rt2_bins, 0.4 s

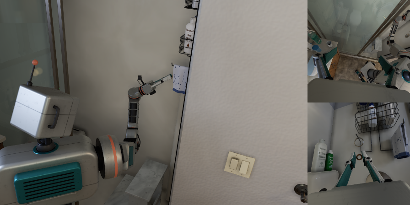R 454 -750 1354, -40 -71 58, -79 59 16, 23. L 433 310 1446, 44 -54 -72, -71 -70 10, 144. Camera -889 -26 1962, 80 -38 -46, -39 -92 8

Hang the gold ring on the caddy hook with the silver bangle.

0 125 101 196 126 143 110 231 128 128 128 128 128 128 0
